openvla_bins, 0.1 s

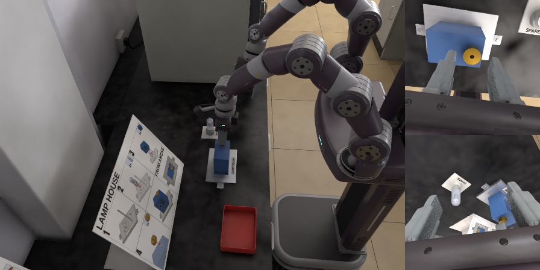R 160 -177 1311, -18 83 53, 76 46 -46, 94. L 73 3 1206, 0 66 76, 15 -75 65, 46. Base. Camera 1047, -4 -67 -74

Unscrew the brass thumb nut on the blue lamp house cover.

128 128 128 128 128 128 255 128 132 132 127 130 128 126 128 128 128
